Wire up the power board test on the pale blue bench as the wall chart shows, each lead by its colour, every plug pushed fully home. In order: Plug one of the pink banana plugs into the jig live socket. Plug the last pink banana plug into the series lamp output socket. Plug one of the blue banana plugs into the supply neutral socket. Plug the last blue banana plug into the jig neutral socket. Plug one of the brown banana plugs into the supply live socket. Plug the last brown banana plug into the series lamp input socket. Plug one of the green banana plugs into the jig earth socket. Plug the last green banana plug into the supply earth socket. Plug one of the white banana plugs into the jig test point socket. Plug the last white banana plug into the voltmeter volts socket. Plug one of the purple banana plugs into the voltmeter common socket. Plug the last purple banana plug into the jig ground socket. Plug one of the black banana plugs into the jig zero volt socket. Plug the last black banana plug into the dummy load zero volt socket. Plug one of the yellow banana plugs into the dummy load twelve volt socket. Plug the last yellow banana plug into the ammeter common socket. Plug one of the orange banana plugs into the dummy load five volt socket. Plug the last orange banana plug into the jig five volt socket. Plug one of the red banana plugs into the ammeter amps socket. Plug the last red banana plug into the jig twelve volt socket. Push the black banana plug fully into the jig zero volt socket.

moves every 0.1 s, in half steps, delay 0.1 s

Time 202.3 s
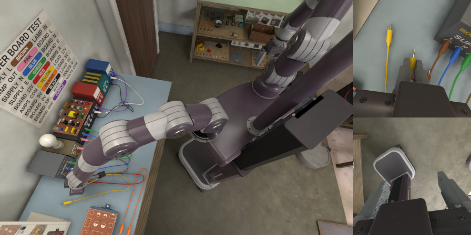C563 R629663419500600500597500523094e617550380 L396702266454588489483503598011e467598292

L578454560496502488500
L575456563498504488500
L573462567503506490500
L572468575504508489500
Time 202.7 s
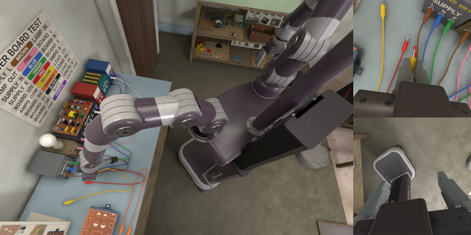C563 R629663419500600500597500523094e617550380 L412692280461591488485506599011e474581300

L569474581506508485500
L567482585505506481500
L565488589501504479500
L561496590498504478500
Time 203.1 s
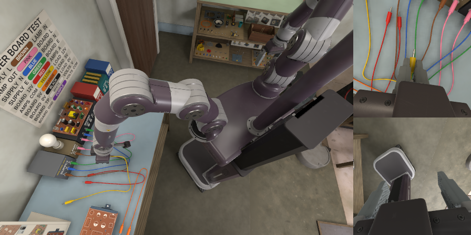C563 R629663419500600500597500523094e617550380 L428687300472596493491505599011e480573310

L558500592495506481500
L553504593494506487500
L551506593495506494500
L549506594496506498500
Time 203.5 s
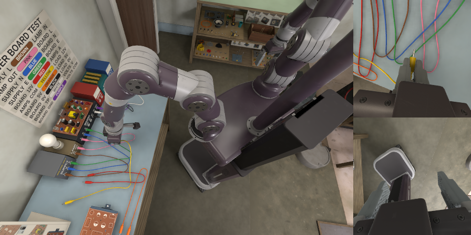C563 R629663419500600500597500523094e617550379 L438688317480598490496509599011e485571323

L548506592497508500500
L548506592497508502500
L545506592498506507500
L545506592498506507500e539510556
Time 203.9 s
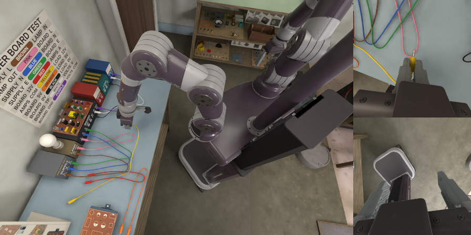C563 R629663419500600500597500523094e617550379 L448689338478597487501513599011e493573336

Re500498503 L546506594496506508500e536510555
L543506593497506510500e539514556
Re500498503 L542506592499506511500
L542504592500506513500
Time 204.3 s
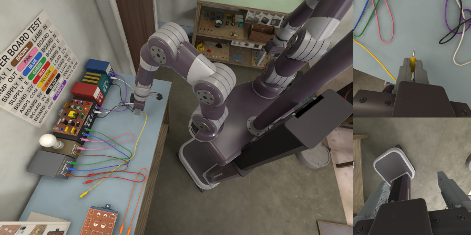C563 R630663419500600500597500523094e617551379 L458691359471594486504516599011e502576348

L542504594501506514500
L543506596506506513500
L542504594507506512500
L541504597513504513500
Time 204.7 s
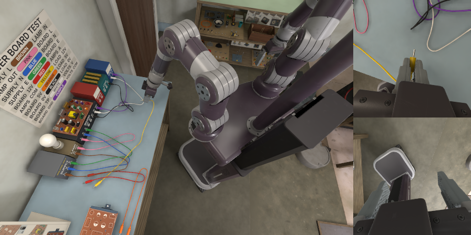C563 R630663419500600500597500523094e617550380 L467692380460591488506516599011e511581358

L541506597518504514500
L543506596519506511500
L543504596515506509500
L539504597505504506500
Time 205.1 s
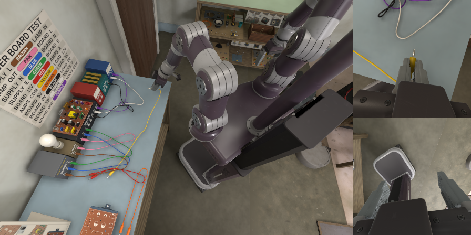C563 R630663419500600500597500523094e617550380 L478693403451587500509505599011e519586366

L532506595498504501500
L512506583500506500500
L485504568504506502500
L448504531504506499500
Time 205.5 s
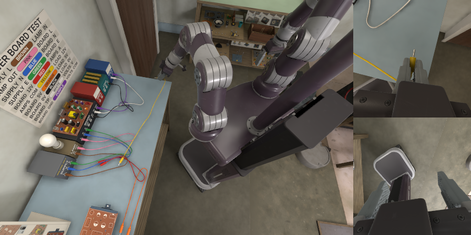C563 R630663420500600500597500523094e617550380 L481695420450587500511507599011e521593376

L417502495503506498500
L405498471503506498500
L404498456503506498500
L404498453506504501500
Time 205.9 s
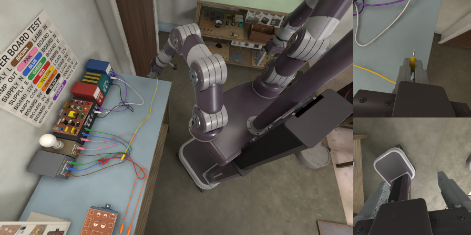C563 R630663420500600500597500523094e617550380 L464695419452588504516504599011e509594373

L404498453508502504500
L406498455507502505500
L406500455502504503500
L406502455
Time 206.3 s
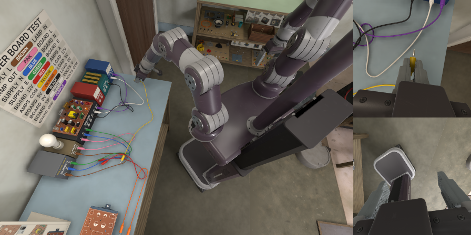C563 R630663420500600500597500523094e617550380 L440696408451587509519500598011e498595366

L405506458
L405514463501500502500
L405520471501502502500
L414528479
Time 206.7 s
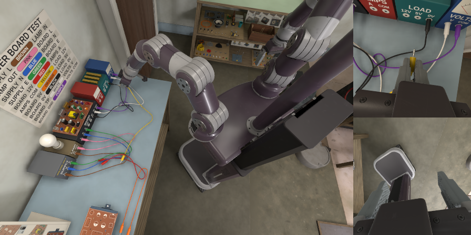C563 R629663420500600500597500523094e617550380 L419699400451587510520500598011e485600362

L430534486
L452532494
L473524498
L489512499
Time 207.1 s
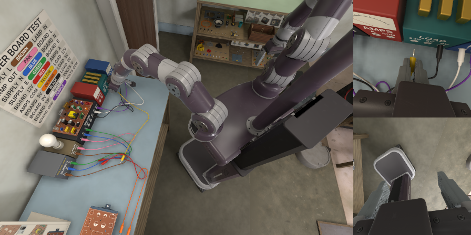C563 R629663419500600500597500523094e617550380 L408706399451587510520500598011e477609362

hold
hold
L502498499
hold
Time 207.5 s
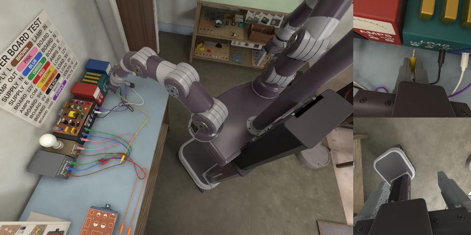C563 R629663419500600500597500523094e617550380 L408707399451586510520500598011e477610362

hold
hold
L500498497
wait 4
L497498500
L493496501
L491496502
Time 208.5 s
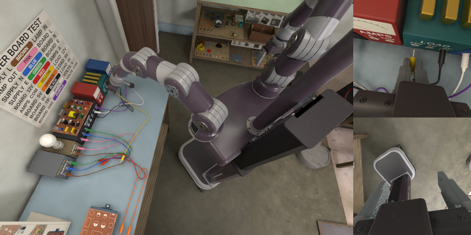C563 R629663419500600500597500523094e617550380 L407707399451586510520500598011e477610362

L493498501
L490498500
L490498500
L488498502
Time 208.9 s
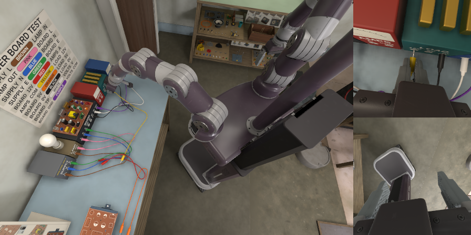C563 R629663419500600500597500523094e617550380 L404707399451586510520500598011e475612363

L488496502
L487498503
L487498503
L487498503
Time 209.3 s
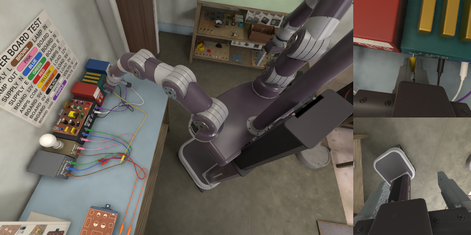C563 R630663419500600500597500523094e617550380 L403707400451587510520500598011e474613363

L484498502
L484498502
L493498501
L500498500
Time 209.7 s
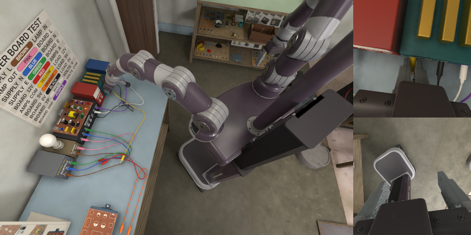C563 R630663419500600500597500523094e617550380 L402707400451587510520500598011e474614363

hold
hold
hold
L500498500501500502514
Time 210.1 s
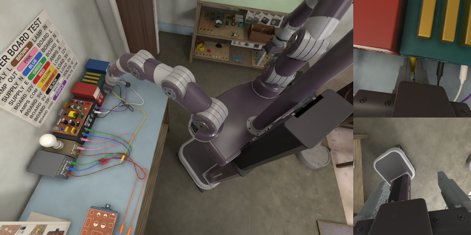C563 R629663420500600500597500523094e617550380 L402707400451587510520500598011e474613363

L502496499501500502508
L509482498500500500500
L517464492500498500500
L530460476499490498500
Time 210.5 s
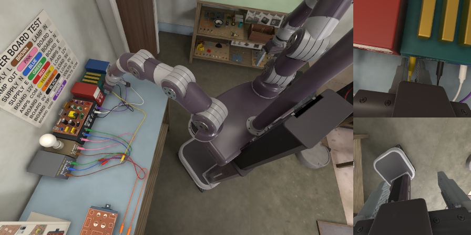C563 R629663420500600500597500523094e617550380 L402705400451586510520500598019e475609362

L540464460499478496500
Re500502500 L544478450499470493500e517454492
L544492442499466493500
L542498441499464493503
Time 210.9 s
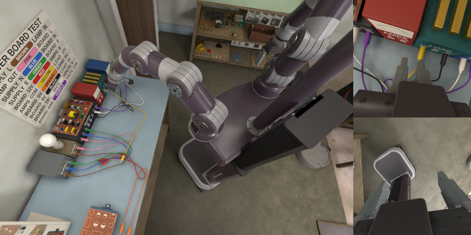C563 R630663419500600500597500523094e617550380 L411698391452588502503499600019e479599360

L544500440498464491497
L544500440498464491500
L545500441501462492500
L545500441502462493500
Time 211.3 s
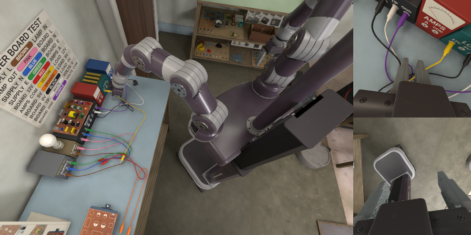C563 R629663419500600500597500523094e617550380 L421699377459591489472499596016e482595357

L545500441501464492500
L546498443501464492500
L546498443502464493497
L545500441502464493507
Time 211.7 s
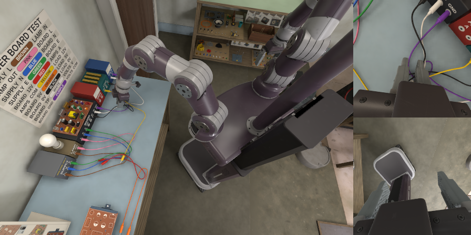C563 R629663419500600500597500523094e617550380 L430698365468593481448499585012e485590352

L546502443502464493500
L546502443503464495500
L548504444505464493500
L548506444505464493500
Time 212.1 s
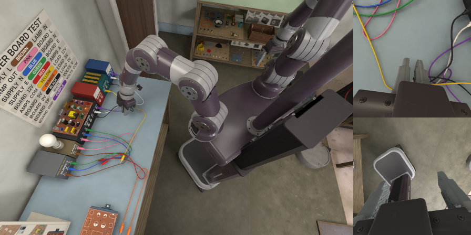C563 R629663419500600500597500523094e617550380 L440699353478595477427499568013e486587347

L546508446503464495500
L543510451505468496500
L538510457505472496500
L529508466502478496500
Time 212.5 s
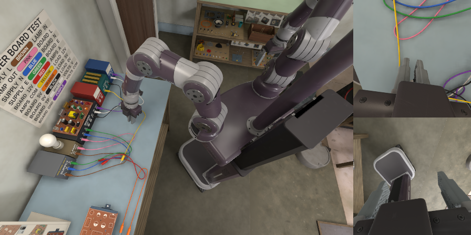C563 R629663419500600500597500523094e617550380 L449702342487596477413500548013e487585341

L519506479502486499500
L510504490
L503498498500498500500
L502498499
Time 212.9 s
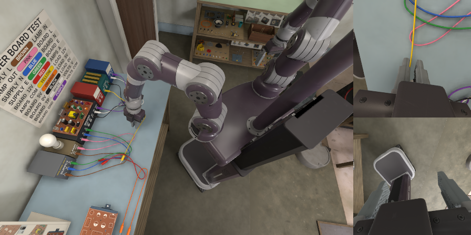C563 R629663419500600500597500523094e617550380 L452703339489597477410500543013e487585340

hold
hold
hold
L500512500500498500500
L499528498500494500500
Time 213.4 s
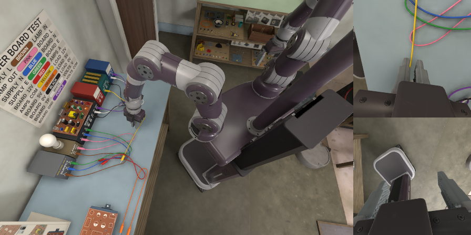C563 R630663419500600500597500523094e617550380 L452704339489597477409500542013e487586340

L499536498500494500500
L500538500500496500500
L500534500
L502528499
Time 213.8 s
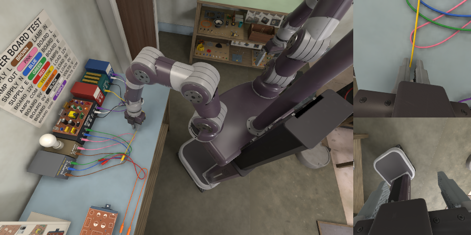C563 R629663419500600500597500523094e617550380 L451712339490597476408501539013e483593342

L502518499
L502508499
L502502499
hold
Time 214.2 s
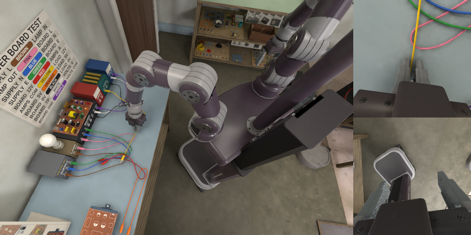C563 R629663419500600500597500523094e617550380 L452715339490597476408500539013e483596342

hold
L502498499500500500487
hold
hold
hold
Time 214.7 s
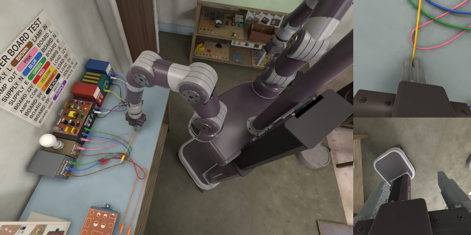C563 R629663419500600500597500523094e617550380 L452715339490597476408500539002e483596342

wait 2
L516496508500502500500
L534492517500506500500
Re500502500 L549488523500508500500e528482519
L558488528500510500500e533482519
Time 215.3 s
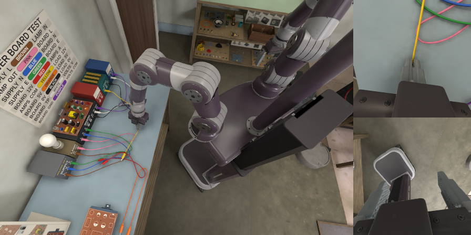C563 R629663419500600500597500523094e617551380 L459713343488596476410500543002e487593344

Re500498503 L558488531500510500500e536482523
L555490533502510499500
L548494541502508499500
L541498552502506499500
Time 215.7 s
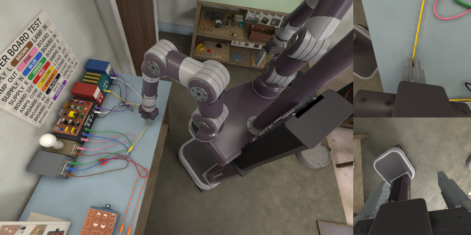C563 R630663419500600500597500523094e617550380 L470712351487596477413499549002e496590350

L535500557500506497500
L530500558500506497500
L529500559502506499500
L530502560502506499500
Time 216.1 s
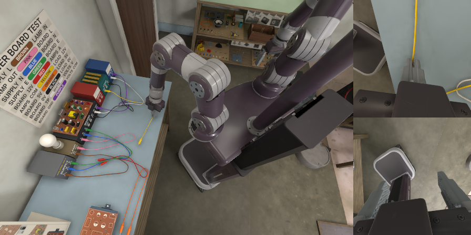C563 R629663419500600500597500523094e617550380 L477712364486596478415500553002e501591358

L529500559502506499500
L529500556502506499500
L523500548
L517502535500502500500
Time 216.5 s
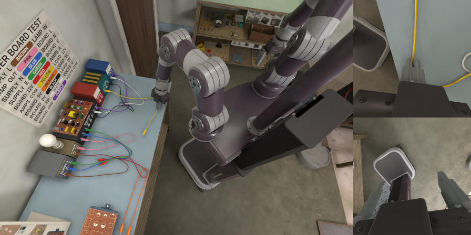C563 R630663420500600500597500523094e617550380 L483712376485596478417500556002e506592365

L509500518
L504498505502502499500
hold
hold
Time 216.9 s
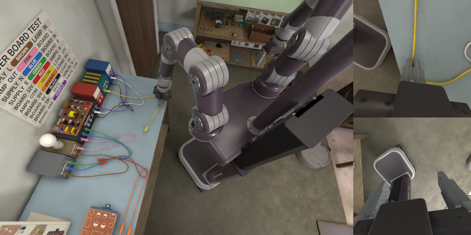C563 R630663420500600500597500523094e617550380 L484712378485597479418500557002e507593367

hold
hold
L500500497500500500516
hold
L500498500
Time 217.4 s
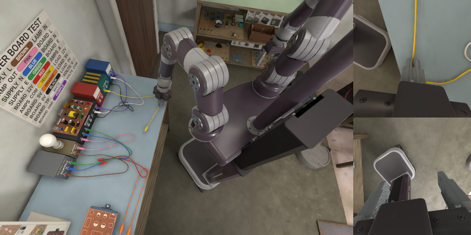C563 R630663420500600500597500523094e617550380 L484712378485597479418500557018e507593367

L500498500
L503490500
L507474505
L499462496497498502500
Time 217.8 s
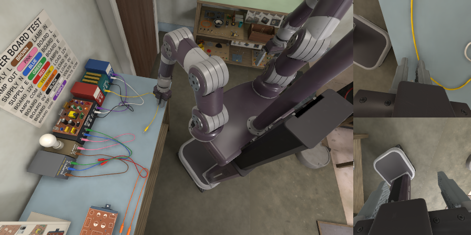C563 R629663420500600500597500523094e617550380 L484710379485597479418500557018e508591366

L488456472494494505504
L472460443489492506503
L459472420486492508500
L452484408485490510500
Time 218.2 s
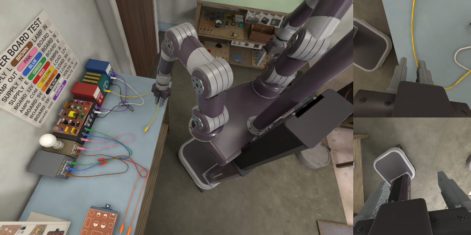C563 R630663420500600500597500523094e617550380 L480702371483595473416500554021e507585360

L451492403483488511500
L454498409482490509500
L459506420483492508500
L469510435488494507504
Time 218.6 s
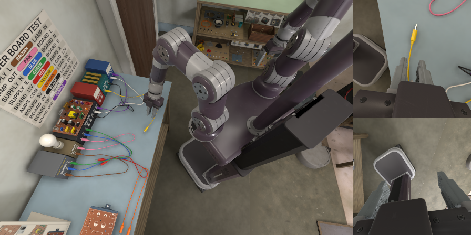C563 R630663419500600500597500523094e617550380 L469701349480589459411501546021e500586353

L477510455492496506500
L489508473494496505497
hold
L500500497
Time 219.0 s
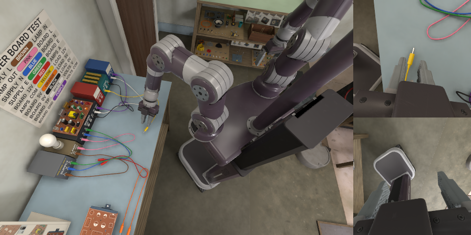C563 R629663419500600500597500523094e617550380 L466703342478587455410500544023e498589351

hold
hold
hold
hold
L498512497500506500500
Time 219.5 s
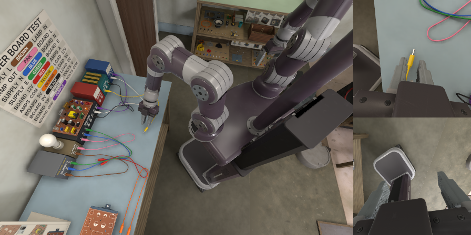C563 R630663419500600500597500523094e617550380 L465703342478586455410500544023e498589351

L496524495500512500500
L497534492500514500500
L498538494500514500500
L499534496
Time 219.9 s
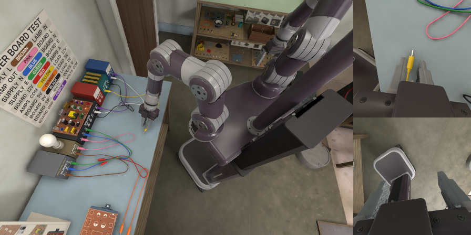C563 R630663419500600500597500523094e617550380 L465710341474586457415500552023e497595352

L500526497
L500514500
L500506500
hold
